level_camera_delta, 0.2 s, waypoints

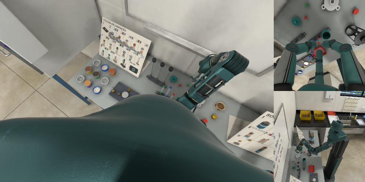R 329 553 310, -1 100 0, -20 0 -98, 19, tips 0 -18 152, 15 9 152, -15 9 152. Base. Head 15 67. Camera 1655, 0 92 40, 100 0 0

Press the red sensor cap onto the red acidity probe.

R500521500500500500501t500500500i499499500m500500500 B500500500
